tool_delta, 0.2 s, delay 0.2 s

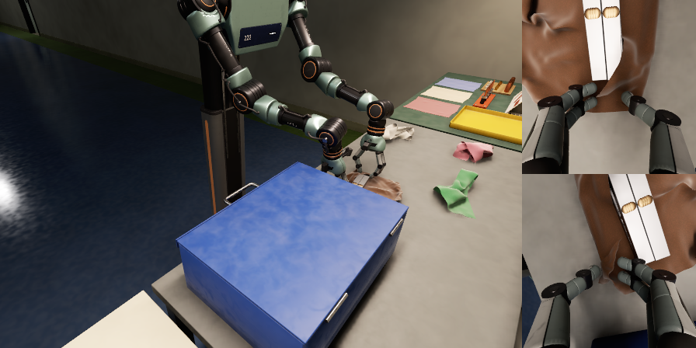R 256 611 882, 18 97 17, 60 3 -80, 24, tips 0 -21 146, 12 20 146, -12 20 147. L 402 613 985, -7 99 -15, -75 5 66, 34, tips 0 26 146, 12 -25 147, -12 -24 147. Base. Camera 1458, 0 54 84, 100 0 0

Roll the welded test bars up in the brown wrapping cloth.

R499501507497500499501t500500500i500500500m500500500 L499500507500500500501t500500500i500500500m500500500
